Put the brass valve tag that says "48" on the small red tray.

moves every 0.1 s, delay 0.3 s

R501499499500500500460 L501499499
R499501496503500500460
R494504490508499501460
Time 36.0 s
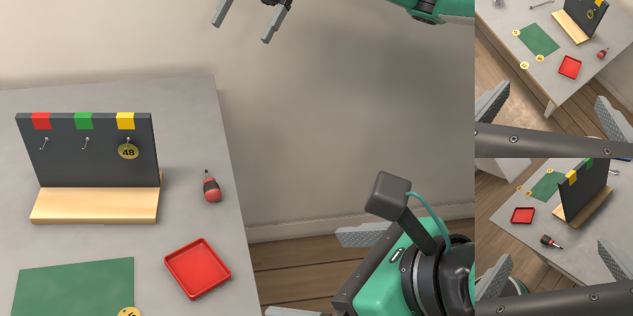C543 R502624467454561436422507562110e611628516 L519609321443567548564500577110e569633227

R488507483513498501469 L501500499
R484510477516498500500
R482510473518499500500
R481509470518499501500
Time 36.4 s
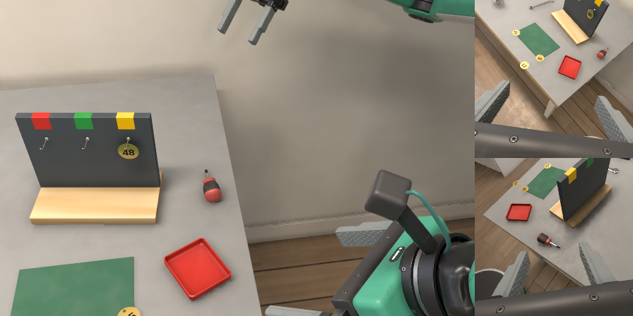C543 R500625464454566440421501562055e609627516 L519609321443567548564500577110e569633227

R481508469518498501500
R480508468519498500500
R479508466519499499500
R479508465519499499500
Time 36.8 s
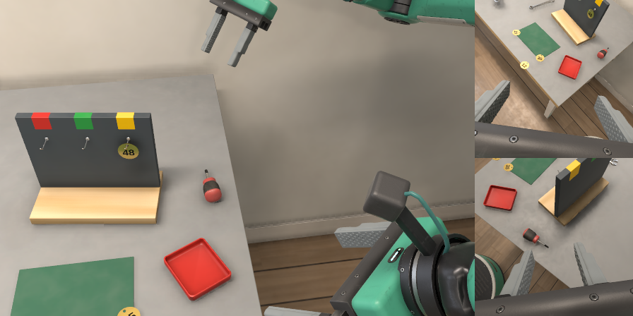C543 R492630454455578456420487559052e594627512 L519609321443567548564500577110e569633227

R480508466519499499500
R480508466518499499500
R480508467518499498500e456498460
R480508469518499498500e459492461
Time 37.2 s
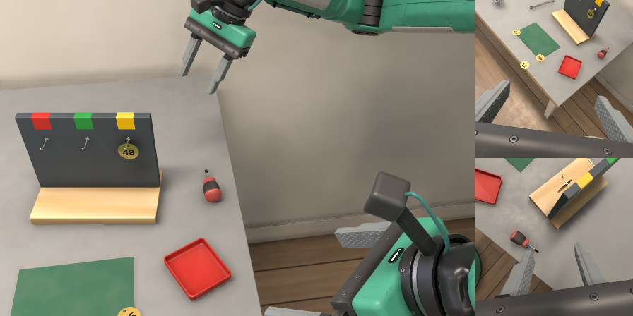C543 R482634438457589482418471550052e573628501 L519609321443567548564500577110e569633227

R481508470519499498500e461479467
R481508472518498497500e463470469
R482508475518498497500e466466469
R483508478518498497500e470466468
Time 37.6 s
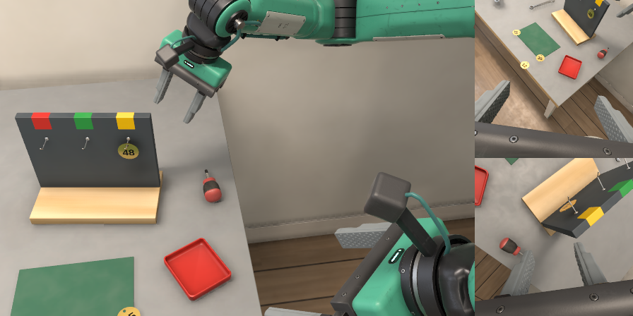C543 R472638423461592507416461539052e554626485 L519609321443567548564500577110e569633227

R484508482518498496500e473467466
R485509486517498496500e476469465
R486510491517498496500e480470466
R488510496517498496500e483476465
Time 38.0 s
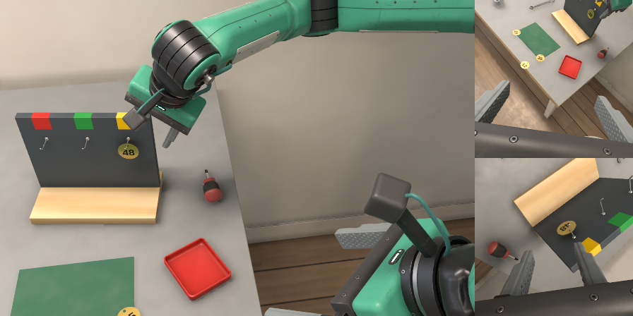C543 R464643413465588532413456524052e539611472 L519609320443567548564500577110e569633227

R490510501517498496500e488488468
R492511505515497495500e490494471
R494510507512498496500e493494478
R496506508510498497500e496495485
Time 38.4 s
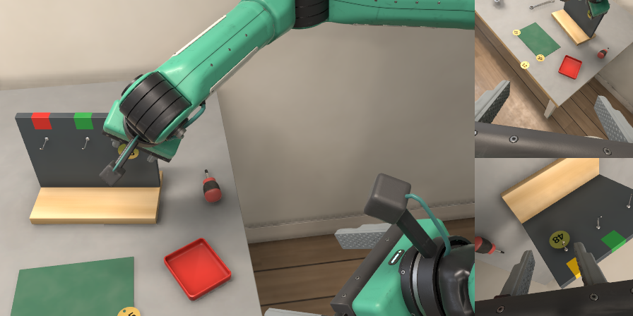C543 R457647409469578554410458510052e530599457 L519609320443567548564500577110e569633227

R499504507506498498500e498499492
Re499498497
hold
hold
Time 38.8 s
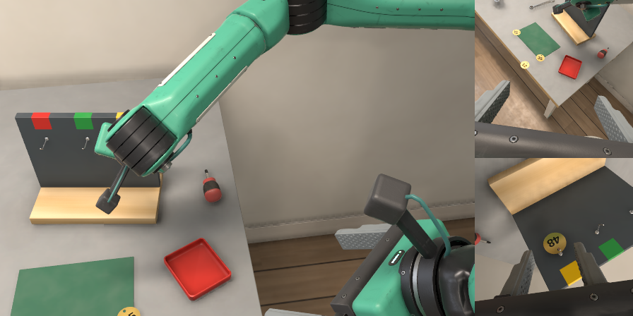C543 R454652412472569567407463500052e527596448 L519609320443567548564500577110e569633227

hold
hold
hold
R502499502
hold
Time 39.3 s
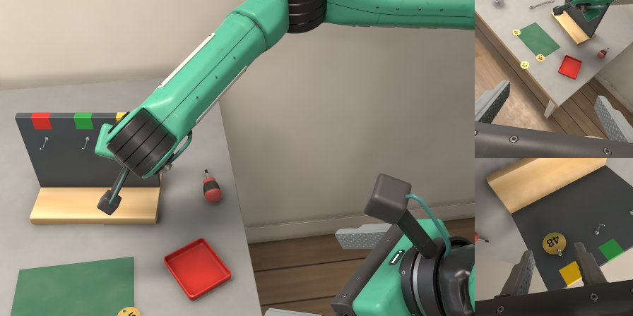C543 R454652412472569567407463499052e527595448 L519609320443567548564500577110e569633227

hold
hold
R499505507
R496511513
R494516518
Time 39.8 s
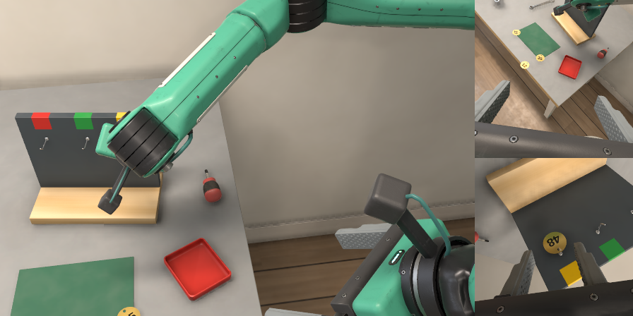C543 R454652413472569567407463499052e527595448 L519609320443567548564500577110e569633227

R494516518500501500500
R496512514
R499506507
R500501503
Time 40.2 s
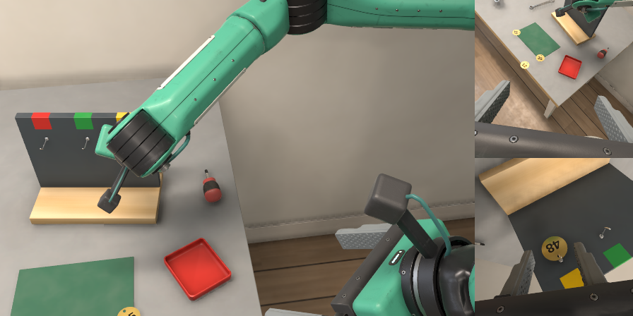C543 R452656417472569567407463500052e528597450 L519609320443567548564500577110e569633227

hold
R501499501
hold
R501499501500500500484
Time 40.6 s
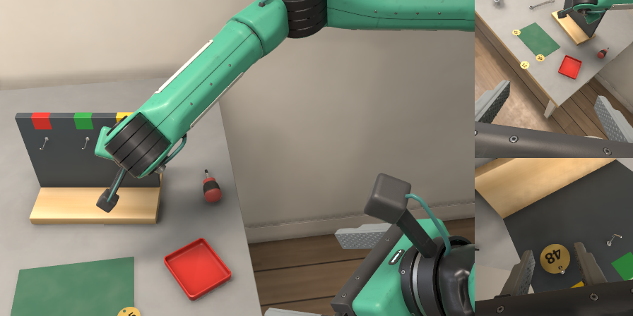C543 R451660421473569567407463500052e528599451 L519609320443567548564500577110e569633227

hold
hold
hold
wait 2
R501498498497500500500
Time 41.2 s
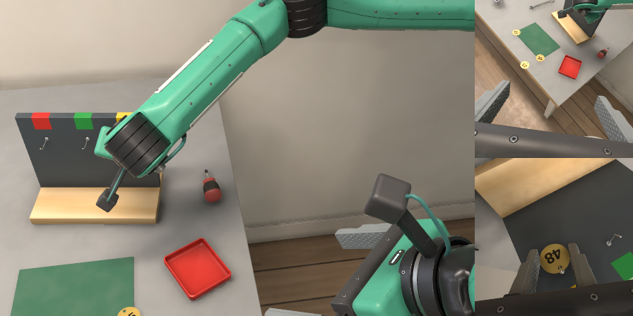C543 R451660421473569567407463500038e528599451 L519609320443567548564500577110e569633227

R502498496493500500500
R502498494488500500500
R501499492484500500500
R501497491482500500500
R501495492482500500500
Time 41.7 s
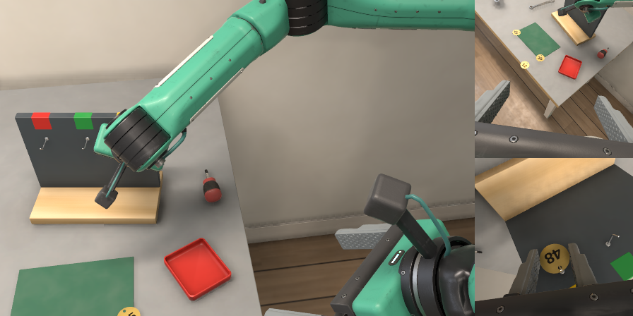C543 R451660420473572564407463502038e528598452 L519609320443567548564500577110e569633227

R501493493483500501500
R501492492484500501500
R502490490486500500500
R502489489488500500500
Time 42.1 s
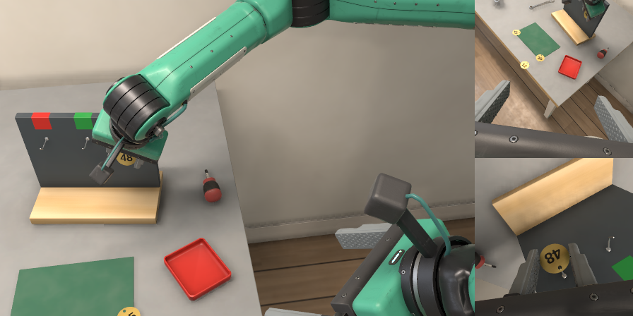C543 R451658415473587541407465512038e531599459 L519609320443567548564500577110e569633227

R502491488489502502500
R503495488490504505500
R507500484489506507500
R512503479487508507500
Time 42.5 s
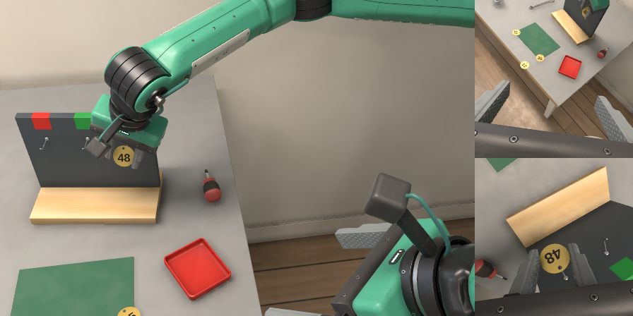C543 R451654411472593522408467520038e533599464 L519609320443567548564500577110e569633227

R519508476486509506500
R523512474485509506500
R526517472485509505500
R529520471485509503500
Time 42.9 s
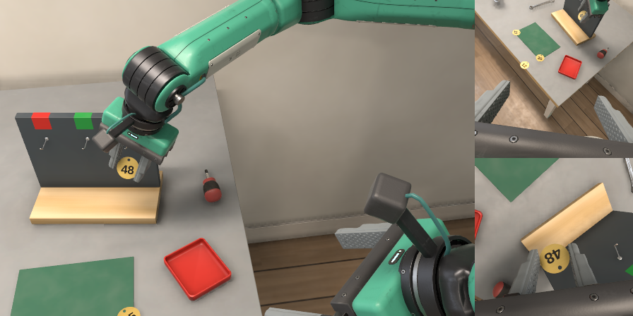C543 R455655403464593509414464535038e535603468 L519609320443567548564500577110e569633227

R532525471484509501500
R532527473484509500500
R530528475485509498500
R527528478486509496500
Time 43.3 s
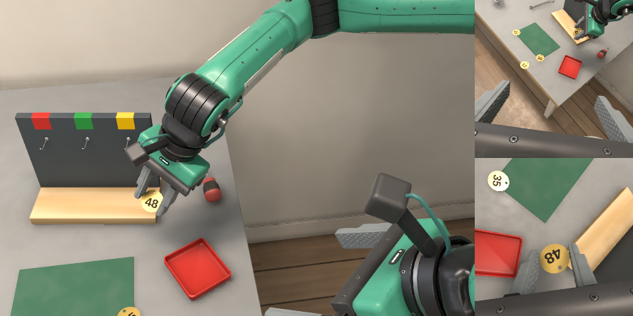C543 R467663390459591493422469555038e539612472 L519609320443567548564500577110e569633227

R522526484487509495500
R515522490489509495500
R509516495491507495500
R505511498494505496500
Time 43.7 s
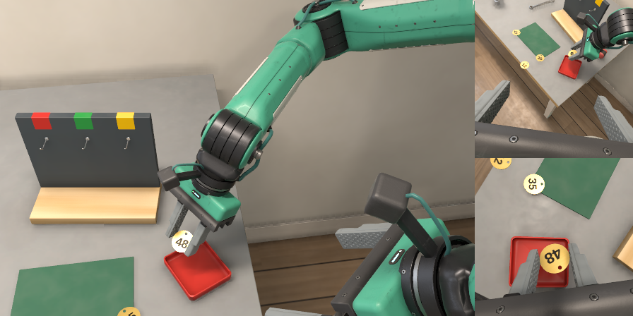C543 R479676379461589478430486571038e545625473 L519609320443567548564500577110e569633227

R501505500497503498500
hold
hold
hold
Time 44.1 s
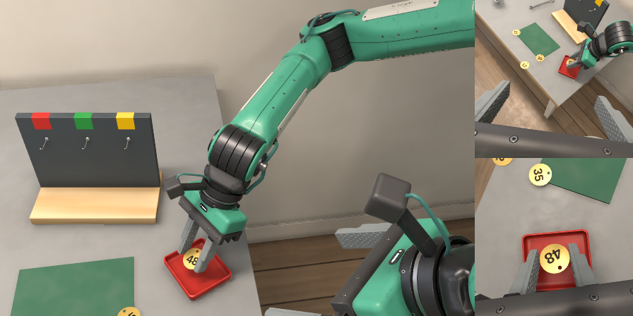C543 R482682377464589472437499578038e548632473 L519609320443567548564500577110e569633227

hold
R502504502
R503509502
R503513502
R503513502
R502510501
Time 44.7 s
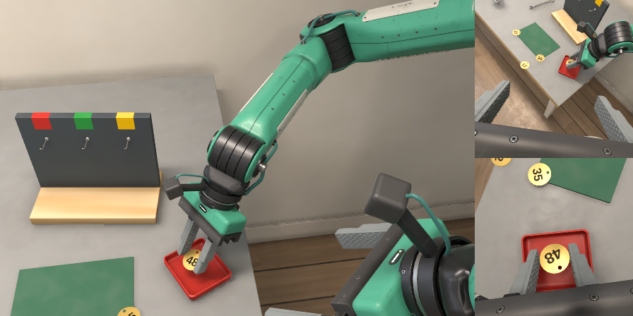C543 R482683377464589472438500578038e549633473 L519609320443567548564500577110e569633227

R501505501500501499500
R501501501
R501500501500500500500
hold
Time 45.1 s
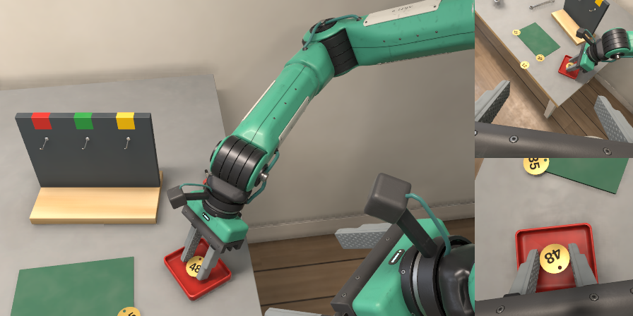C543 R483688378464589472438500578038e550635473 L519609320443567548564500577110e569633227

hold
R501499500500500500508
hold
hold
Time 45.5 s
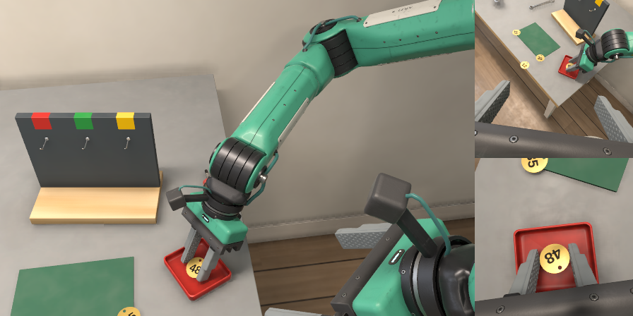C543 R483690378465589472438500578038e550635473 L519609320443567548564500577110e569633227

hold
R501498501
R501493501
R502486501
R504474503
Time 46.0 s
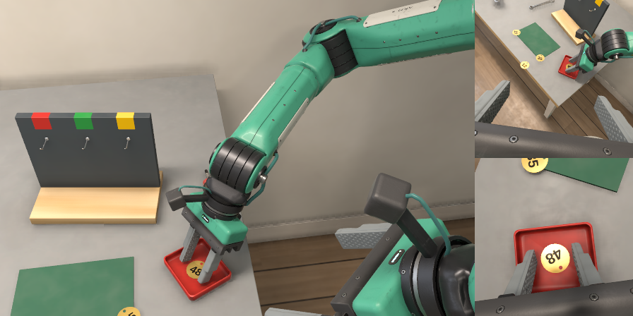C543 R483690378465589472438500578046e550635473 L519609320443567548564500577110e569633227

R506465505
R509461507
R511463507
R509468507
